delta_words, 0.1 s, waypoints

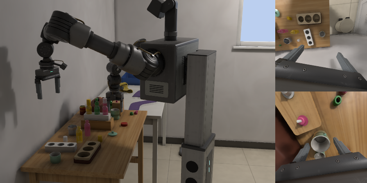R -154 667 2039, 1 100 -1, 96 -1 -29, 79. L -416 388 1437, 0 100 0, -45 0 -89, 110. Camera 733, 0 26 97, 100 0 0

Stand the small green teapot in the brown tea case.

R down 10 tipright 1 L right 0
